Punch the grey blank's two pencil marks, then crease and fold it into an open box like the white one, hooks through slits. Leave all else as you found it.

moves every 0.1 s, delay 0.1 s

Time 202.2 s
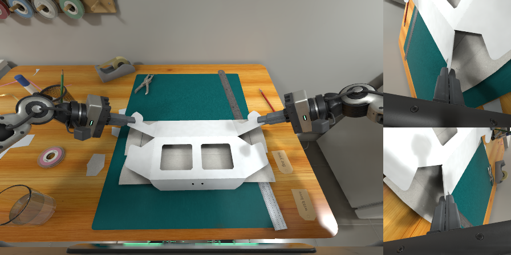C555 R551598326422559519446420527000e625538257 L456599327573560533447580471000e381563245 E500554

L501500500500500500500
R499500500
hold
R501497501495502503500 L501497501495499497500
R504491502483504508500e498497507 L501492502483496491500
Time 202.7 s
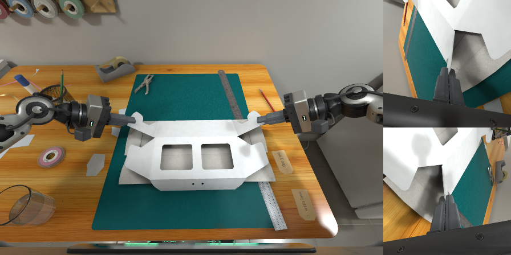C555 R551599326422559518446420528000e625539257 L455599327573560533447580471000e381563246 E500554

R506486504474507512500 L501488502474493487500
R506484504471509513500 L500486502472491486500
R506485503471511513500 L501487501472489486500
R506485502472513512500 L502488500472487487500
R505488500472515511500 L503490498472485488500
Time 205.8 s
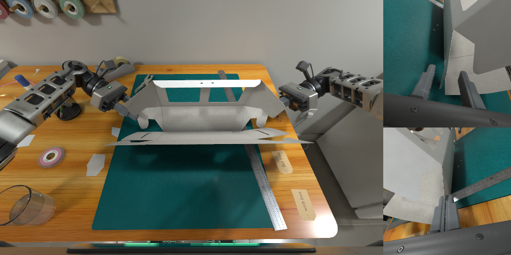C555 R559598337409529469481537591000e598551290 L459599335580550467484463408040e403564283 E500554

L476494498501506520500
L478491493492491514500
L486492488482474506500
L489493485477467501500
L491493485474467500497
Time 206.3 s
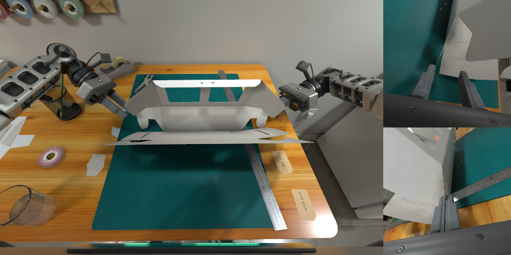C555 R560598337409529469481537591000e598551290 L450596331573562470511447416040e392559275 E500554

L492493484473468499497
L493493483472468499497
L495494481470470498500
L498496481469471497500
L500497481468472497500
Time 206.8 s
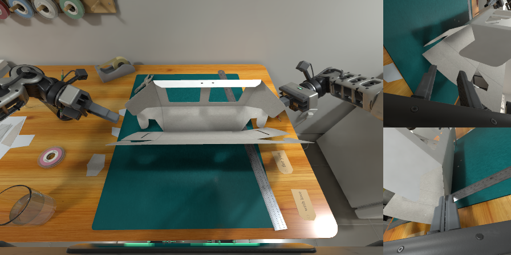C555 R560598337409529469481537591000e598551290 L446593322586549489545415472036e380555257 E500554

L502498481468474497500
L505499481467475497500
L507500482466476496500
L509501483465476496500
L509502485467479496500
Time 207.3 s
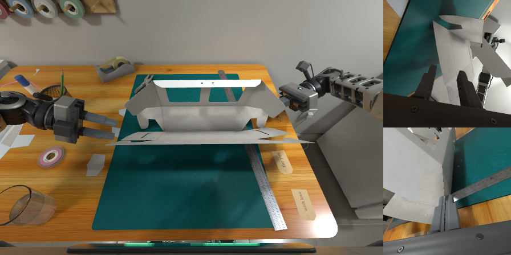C555 R560598337409529469481537591000e598551290 L448592312591542504535419548036e373544245 E500554

L506501490480487497500
hold
hold
hold
L507504502500501500500
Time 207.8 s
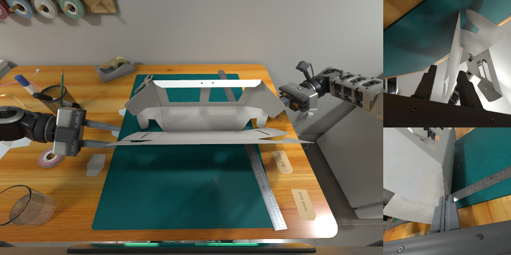C555 R560598337409529469481537591000e598551290 L451592308591541509523433571036e372542243 E500554

L514508504
L517509505
L515508504500501500484
L509504503
L503500503500500500486
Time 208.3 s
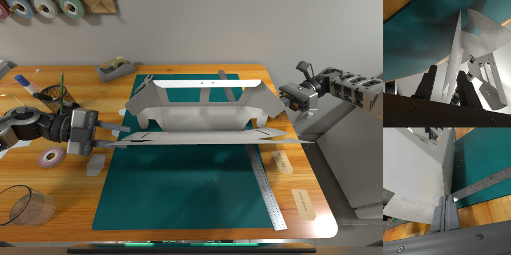C555 R560598337409529469481537591000e598551290 L458596310591540507524433571020e375549247 E500554

L500498503
L500496504500500500495
L501495506
L501496505
L501497504
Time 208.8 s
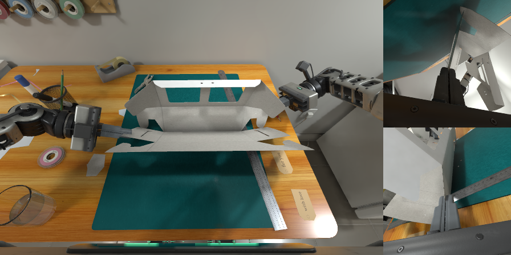C555 R560598337409529469481537591000e598551290 L458594313591540508523433570000e375549248 E500554

L501497504
hold
hold
hold
R501498497496502499500 L500501496512504504500
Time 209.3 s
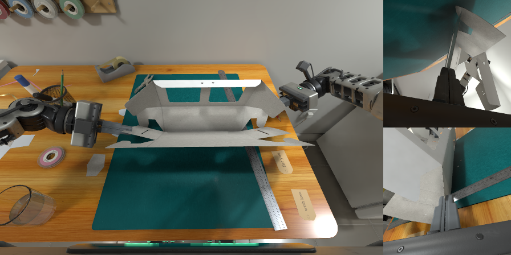C555 R560598337409529469481537591000e598550290 L458593314591540507524434571000e376550249 E500554

R503497494493505499500 L501502492524509507500
R504496493491505500500 L502502490528510508500
R504496494490505500500 L501503491528509508500
R503496494490504500500 L501504492528508509500
R503497493490504500500 L501505492528507509500
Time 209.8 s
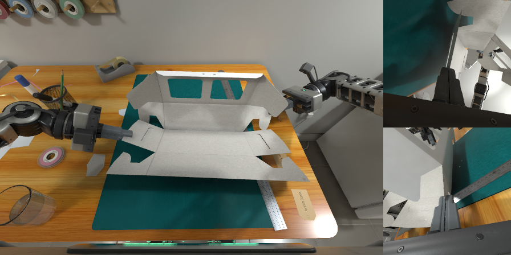C555 R561596334407526473489550586000e604549285 L459594309587548512542415532000e373545244 E500554

R503497492490504500500 L501507493529506508500
R503497492490504500500 L502509493529505508500
R503497492490504501500 L502509494530504508500
R503498492490504501500 L502509495528503507500
R502499495 L501506498517501504500
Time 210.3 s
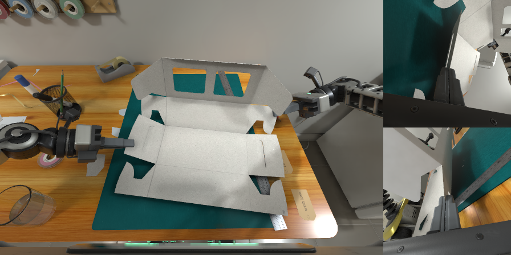C555 R563595330405519477495565576000e610548280 L460599305581550531557420480000e372541239 E500554

R500500498498501500500 L501502500506500501500
hold
hold
R500500500500499500522
hold
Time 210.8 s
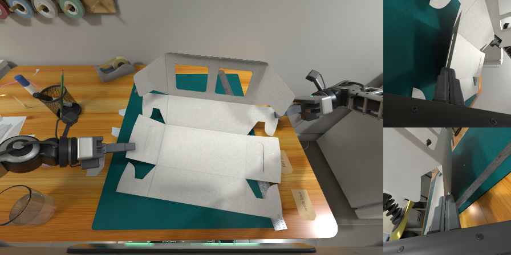C555 R563595330404518479497567574000e610548279 L460600305580549535558424472000e372541238 E500554

hold
L500500500
R500499500500500500520
R501499500
R504499501
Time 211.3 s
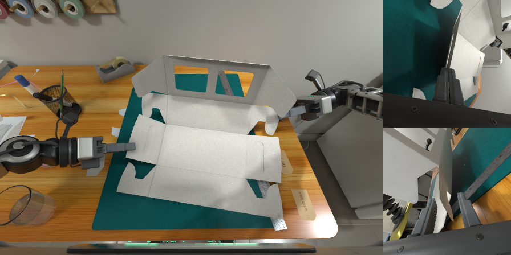C555 R563594329404518478496568574042e610548279 L460600305580548535558424472000e372541238 E500554

R513497503 L500500500501500500500
R520494503499501499500
R520493491494507497500e519486483
R516493476489513496500
R513493466486517495494
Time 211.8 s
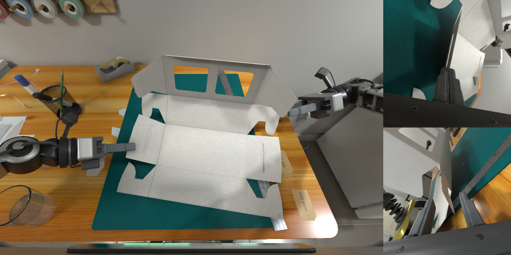C555 R571592327403520484503572569042e618543271 L460599305580548535558424472000e372541238 E500554

R510495460484520493500
R506498455483522491500
R499503452483522491500
R492507452482522490500
R486511453482521489500
